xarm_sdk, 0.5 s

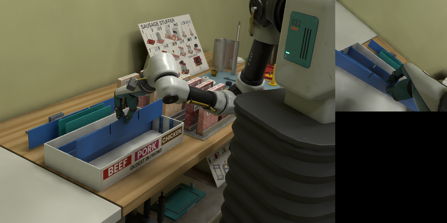R 326 -397 122, 3 -11 -99, 47 -87 11, 0, tips 15 39 124, 24 52 125, 7 53 125, -9 38 59, -22 42 51. Base. Camera 723 692 638, -41 -83 -39, -91 42 6
arm.set_servo_cartesian([326.2, -397.4, 121.9, 173.9, 1.6, 28.3])
arm.set_gripper_position(0)
arm.move_thumb(15.3, 38.9, 123.7)
arm.move_index(23.9, 52.0, 125.4)
arm.move_middle(6.8, 52.7, 124.9)
arm.move_ring(-9.5, 38.0, 58.7)
arm.move_little(-22.0, 41.8, 50.5)
base.move(0.0, 0.0, 0.0)

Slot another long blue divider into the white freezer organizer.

arm.set_servo_cartesian([326.0, -397.6, 115.7, 174.0, 0.1, 28.2])
arm.move_thumb(18.2, 60.5, 114.3)
arm.move_index(20.7, 40.1, 120.3)
arm.move_middle(5.2, 42.3, 119.1)
arm.move_ring(-9.5, 38.0, 58.8)
arm.move_little(-21.4, 41.0, 50.9)
